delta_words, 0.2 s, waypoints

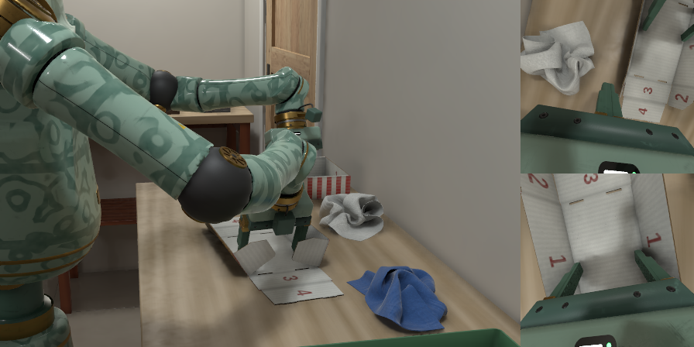R 19 427 1108, -13 91 40, 95 0 32, 94. L 81 362 1298, 11 93 -36, -95 -1 -30, 0. Base. Camera 443, 0 25 97, 100 -1 0

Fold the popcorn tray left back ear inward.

R down 7 away 1 tipaway 0 open 1 L left 1 down 8 tipaway 0 B500500500
